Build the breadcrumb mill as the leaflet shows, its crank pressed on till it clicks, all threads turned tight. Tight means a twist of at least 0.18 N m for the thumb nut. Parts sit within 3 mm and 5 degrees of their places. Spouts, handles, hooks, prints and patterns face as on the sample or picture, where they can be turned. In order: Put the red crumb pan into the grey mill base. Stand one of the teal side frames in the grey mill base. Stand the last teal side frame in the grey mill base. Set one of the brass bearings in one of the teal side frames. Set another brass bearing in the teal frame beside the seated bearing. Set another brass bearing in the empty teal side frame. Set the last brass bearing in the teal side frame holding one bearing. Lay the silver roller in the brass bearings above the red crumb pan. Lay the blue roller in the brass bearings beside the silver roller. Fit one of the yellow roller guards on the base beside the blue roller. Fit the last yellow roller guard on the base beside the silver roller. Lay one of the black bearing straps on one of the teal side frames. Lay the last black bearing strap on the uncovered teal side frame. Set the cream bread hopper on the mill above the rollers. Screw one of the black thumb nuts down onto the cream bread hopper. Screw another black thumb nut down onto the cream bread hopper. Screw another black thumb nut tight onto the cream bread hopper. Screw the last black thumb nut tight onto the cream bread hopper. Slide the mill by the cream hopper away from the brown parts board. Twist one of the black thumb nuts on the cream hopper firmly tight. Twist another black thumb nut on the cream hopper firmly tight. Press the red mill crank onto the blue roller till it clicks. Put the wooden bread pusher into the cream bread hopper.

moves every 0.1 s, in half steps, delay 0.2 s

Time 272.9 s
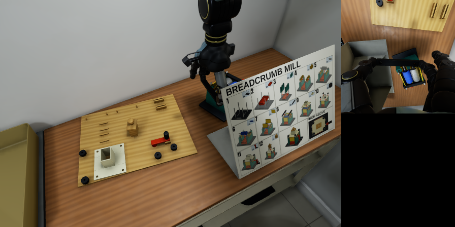C548 R533615384501600501465500593109t500432676i530595676m500564678r470595676e554455313

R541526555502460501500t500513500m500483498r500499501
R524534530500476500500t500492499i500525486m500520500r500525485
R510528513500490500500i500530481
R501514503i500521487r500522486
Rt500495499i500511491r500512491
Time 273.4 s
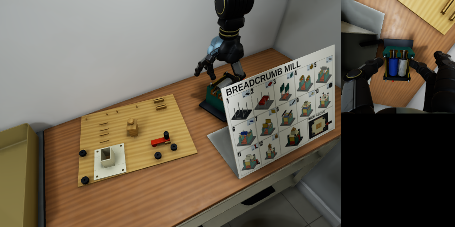C548 R545621398500600500433500574078t500445677i530607670m500546678r470606670e565462327

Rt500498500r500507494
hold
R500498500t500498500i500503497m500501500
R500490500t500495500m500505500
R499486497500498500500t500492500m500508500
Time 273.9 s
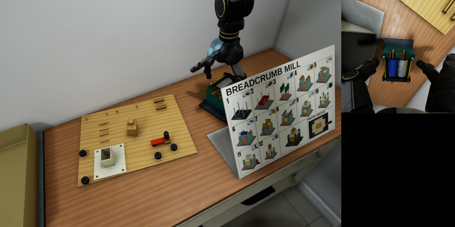C548 R545622399500600501433499574101t500437676i530622659m500561678r470624657e565462329

R498488495499494502500t500489500i500504496m500511500
R495494491498490504500t500487500m500511500
R492500488498486505500t500488500m500512500
R486506483494480508500t500489500m500512500
R482512477493472512500t500487500m500512500
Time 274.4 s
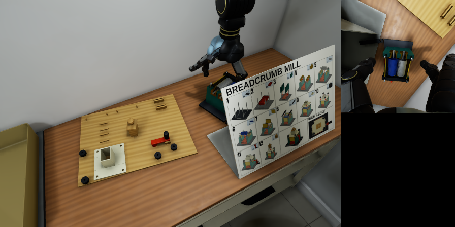C548 R544620397498600500429498570125t500425676i530622659m500573678r470625657e567461327

R480518471492466514500t500488500m500511500
R477520468490464513500m500507500
R473522466488462512500t500495500
R473524466487462514500
R475524467485462513500t500499500
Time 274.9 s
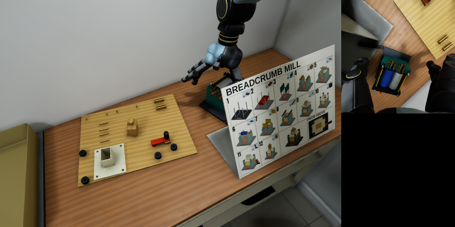C548 R538624390489599490412495547152t500409676i530622659m500590678r470625657e576463332

R475526467486462511500
R474530469485464509500
R477532472486470507500
R482536477489476506500
R485538480491480505500
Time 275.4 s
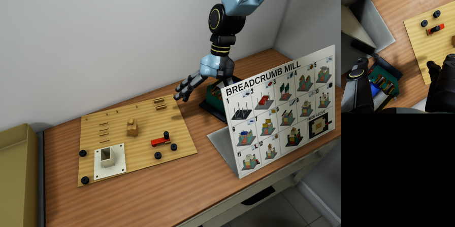C548 R530632380486595472401489512152t500407676i530622659m500590678r470625657e582474343

R489538486492484503500
R494534493
R498530499500498500500
R500524500
R500520500
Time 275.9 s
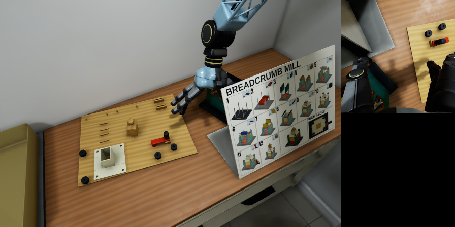C548 R528640377487593465401487501152t500407676i530622659m500590678r470625657e581482349

R500514500
R500508500
hold
hold
hold
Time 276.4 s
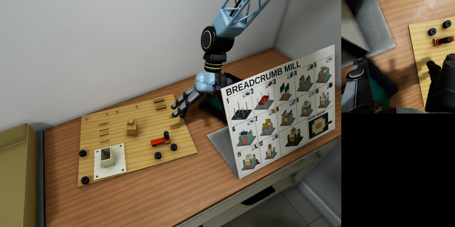C548 R528645377487593466401487501152t500407676i530622659m500590678r470625657e580485352

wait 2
R501504498
R502510496
R501516498
R500518500499498502500
R500516500
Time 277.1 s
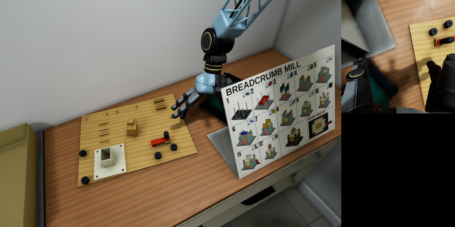C548 R528646376487593466401487501152t500407676i530622659m500590678r470625657e580485352

R503510499500500500500
hold
hold
hold
R500500500
R497502501
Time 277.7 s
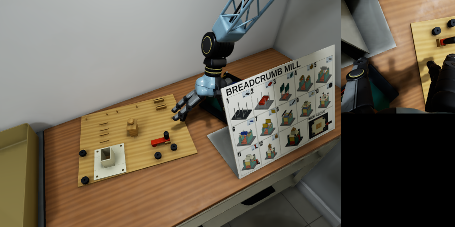C548 R528649376487593465401486501152t500407676i530622659m500590678r470625657e580488354

R497504501
R500506500
R500506500
R500506500
R500506500
R500506500
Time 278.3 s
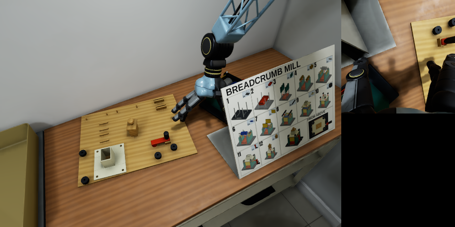C548 R528650376487593465401486501152t500407676i530622659m500590678r470625657e580489354

R500506500
R500506500
R501498498
hold
Rt500501500
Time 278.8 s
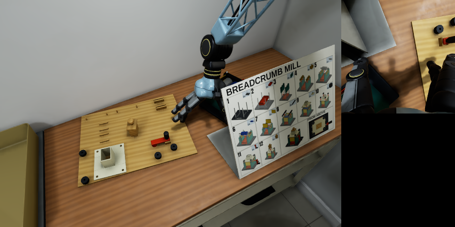C548 R528651377488593465401487501152t500407676i530622659m500590678r470625657e579490355

hold
hold
hold
hold
hold
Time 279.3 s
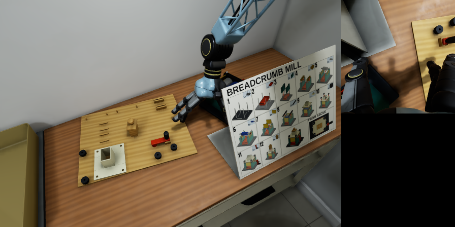C548 R528651376487593465401487501152t500407676i530622659m500590678r470625657e579489355

R498502499
R493502495
R488502493
R483502490
R483502490
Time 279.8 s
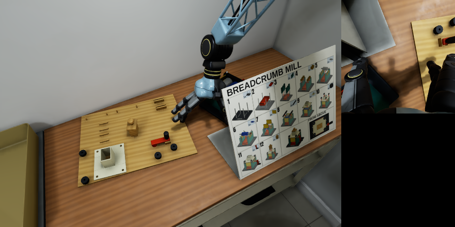C548 R528651376487593465401487501152t500407676i530622659m500590678r470625657e579489355

R483502490
R483500490
R482500492
R481502494
R480502496
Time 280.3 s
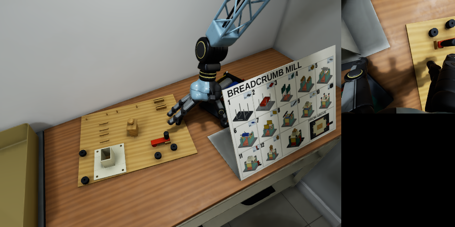C548 R523651373488593465401487501152t500407675i530622659m500590678r470625657e576489354

R479500497t500502501
R480500500
R479502502
R479502502
R481500503500500500500t500501500
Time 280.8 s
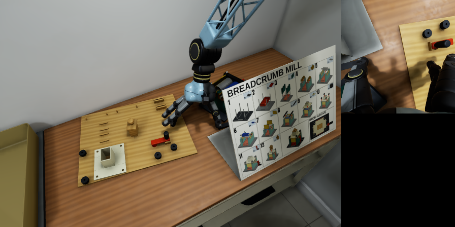C548 R518652372487593465401487501152t500408676i530622659m500590678r470625657e573490354

R486500502
R490502502
Rt500499500
hold
hold
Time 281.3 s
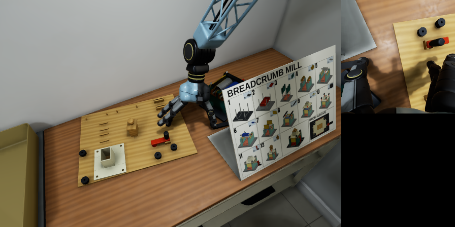C548 R513652373488593465401487501152t500408676i530622659m500590678r470625657e569491354

R496500500499502502500
R487500501499504502500
R480502500500506500500
R476502500500510500500
R473500501501510503500
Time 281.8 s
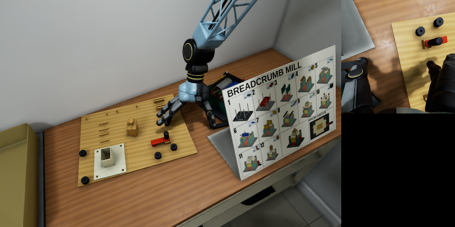C548 R512652373487593465401487502152t500407676i530622659m500590678r470625657e569492354

R475500502501510503500t500502501
R473502501499512502500
R471502500499512502500
R472502503502512501500
R472500505502514501500
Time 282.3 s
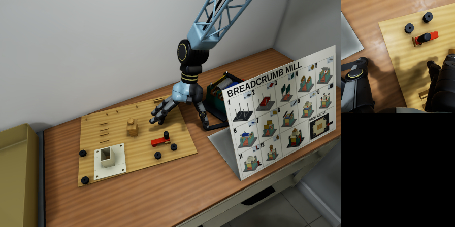C548 R505652374484593466402487512152t500407676i530622659m500590678r470625657e566493354

R470500509501516503500
R472502514501514503500t500502501
R478502521499510502500
R483502529499508502500
R488500538
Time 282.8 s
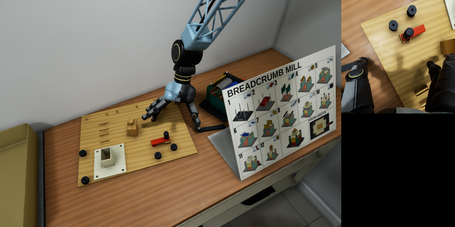C548 R497652376480593469404487524152t500407676i530622659m500590678r470625657e562493354

R491502540501502503500
R491502540501502503500t500502500
R491502540
R491502540
R491502540502502501500
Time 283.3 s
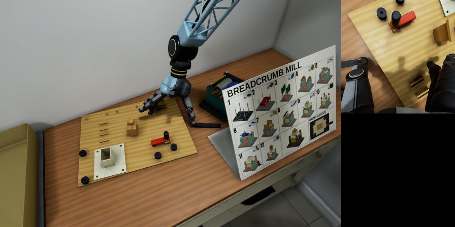C548 R493652386478593469405487529152t500408676i530622659m500590678r470625657e561499356

R491502540
R491502540t500500501
R493502541
R492502542
R491502540t500501500
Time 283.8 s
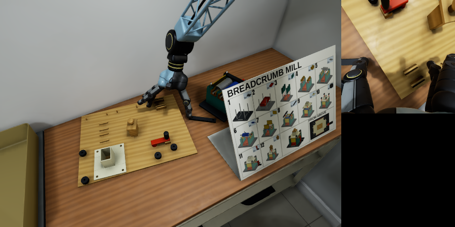C548 R491652397478593470405488530152t500407676i530622659m500590678r470625657e559505359

R492502538
R494502534
R495502526
R496502514t500501501
Rt500502501
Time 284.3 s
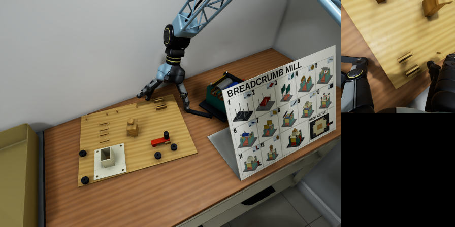C548 R489652406478593470405488530152t500407676i530622659m500590678r470625657e558510361

hold
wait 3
R498500499501498503500
R495500498503494503500
R491500496504490502500t500502501
R487502494504488502500
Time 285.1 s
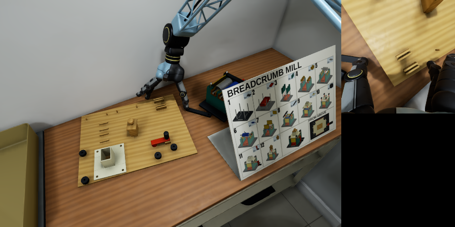C548 R488652408478593470405487530152t500407676i530622659m500590678r470625657e557511361

R485502494504488502500
R485500494504488502500
R485500494505486504500
R486500492505486504500
R488500493504488502500
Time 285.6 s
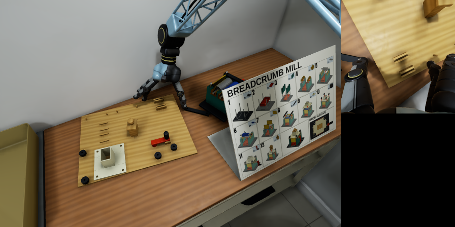C548 R485652407481594471403487520152t500407676i530622659m500590678r470625657e554511360

R485502494504488502500t500503501
R485500494505486504500
R489500495505486504500
R496500498503488503500
R501502503503488503500
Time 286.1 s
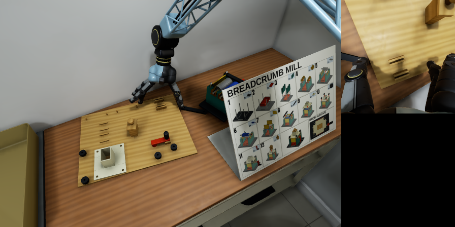C548 R482652405484595472401485507152t500407676i530622659m500590678r470625657e552511359

R507502505503486503500t500501501
R511502505503486503500
R513502506505488504500
R512500507505488504500
R512502507503488503500t500499500
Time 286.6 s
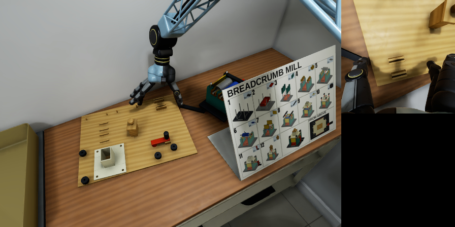C548 R482651405486595472401484495152t500409677i530622659m500590678r470625657e552511359

R508502506501490503500
R505502502501494503500
R504502502501496503500t500499499
hold
hold
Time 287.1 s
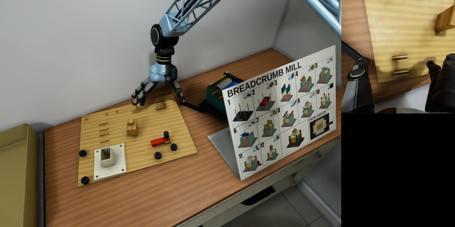C548 R484651407487596474402483487152t500408677i530622659m500590678r470625657e553511359

R500502500t500499499
hold
R500496500500500500500i500503498m500497500
R500486500499500502500m500493500
R505480498501502503500m500490500
R516478498504510502500m500490500
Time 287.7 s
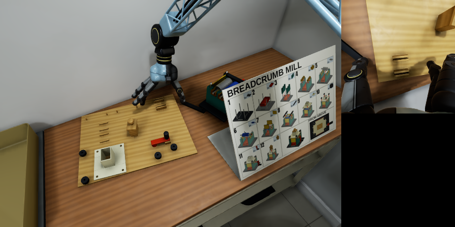C548 R484651407488596474402484486152t500407676i530623659m500590678r470625657e553511359

R530482496505520498500m500490500
R544486493509532495500t500507502i500499501m500495501r500499501
R559492491512544492500t500502501i500501500m500501500r500500501
R571492488514554489500t500504500m500499500
R576494487513558486500t500505499m500497499
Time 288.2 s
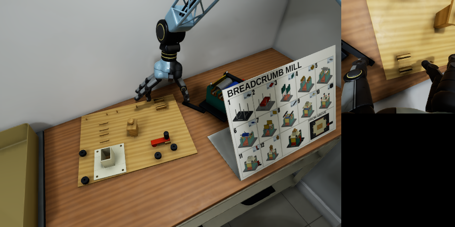C548 R490646406485597480401485500144t500408676i530624657m500575678r470625657e557501356

R576494487512558483500t500509499
R570496489510554483500t500511499r500501499
R559500491507546484500t500506501i500500499m500494501
R544504493504536486500t500510503i500497502m500482502r500498501
R530510496502524490500t500499500i500501499m500501500r500502498
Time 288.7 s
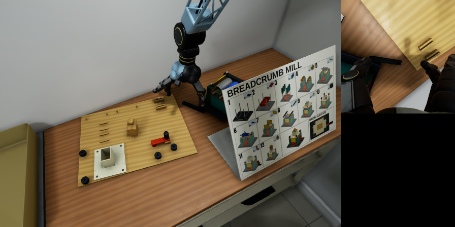C548 R510645403492600498413494549131t500419676i530624658m500573678r470623659e553485344

R519514497501514494500t500502499
R507514499t500501498i500505496r500505496
R502510501i500505496r500505496
R500506500
Rr500501499
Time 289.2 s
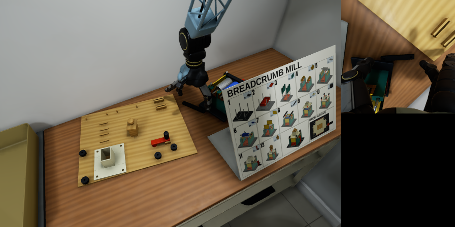C548 R518648402499600501425499566125t500423676i530622660m500571678r470622660e547484341

Rr500501499
Rr500502498
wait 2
R500500491500504500500
R499500478500510500500
R499502462499516497500
R498506449497520497500
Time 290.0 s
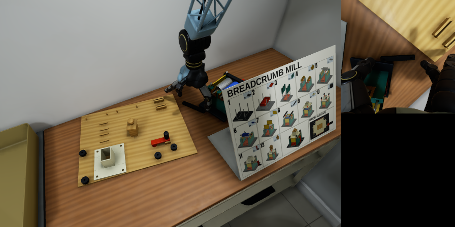C548 R518648401499600501426499567124t500425676i530623658m500572678r470623659e545483340

R499514454496522498500
R500520465498518499500
R500526480498512499500
R497530492498508499500
R500522504500508500500
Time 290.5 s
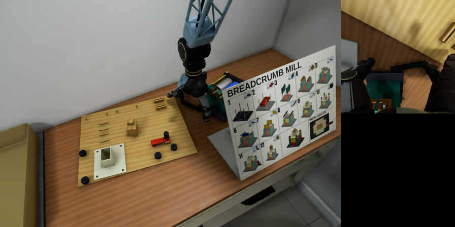C548 R518651391501600499438501578124t500425676i530623659m500572678r470623659e541482337

R505510513500510500500
R507500514500510500500
R507500514500510500500
R505500513500510500500
R505500513500510500500
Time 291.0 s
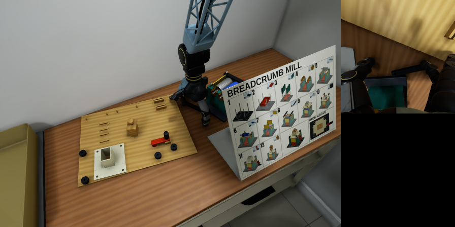C548 R518655392501600498445502584124t500425676i530623659m500572678r470623659e539486339

R504500511500510500500
R500500509500510500500
R499498506500510500500
R499498506500510500500
R501500507502510501500
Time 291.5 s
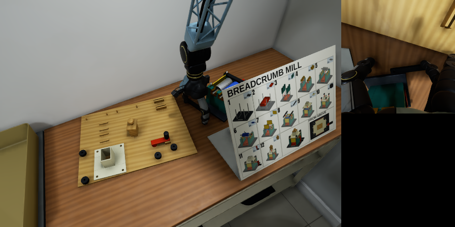C548 R519656395501600498454502589124t500425676i530623659m500572678r470623659e539487340

R499500506502510501500
R499500506500510500500
R499496508500500500500
R496474520502456501500
R493452530504418502500
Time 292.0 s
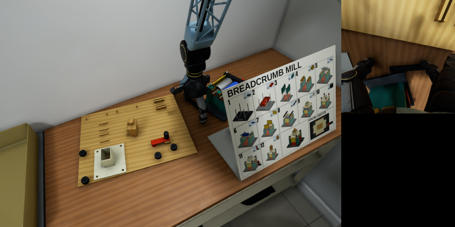C548 R519655397500600499462501593124t500425676i530623659m500572678r470623659e538488340

R497460521504446502500
R500488500500496500500
R498504490498524499500
R501506487498532499500
R503504488498532499500
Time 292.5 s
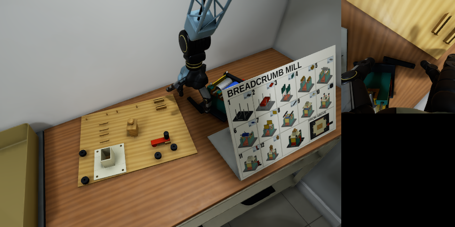C548 R518649401500600500433500574124t500425676i530623659m500573678r470623659e544484340

R501502487498530499500
R500504489498528499500
R501504494500524500500
R507500514502510501500
R510496537502494501500
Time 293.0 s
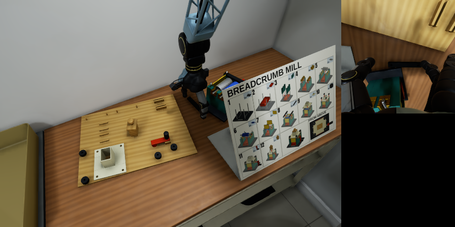C548 R518650398500600499456501590124t500425676i530623659m500573678r470623659e540484338

R511496544502486501500
R509498539502488501500
R507498525502492501500
R506498516502494501500
hold
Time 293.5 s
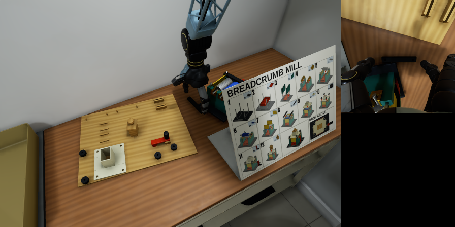C548 R520649405500600500455500589124t500425676i530623659m500573678r470623659e543486341

R499500502
hold
R500500500
hold
hold
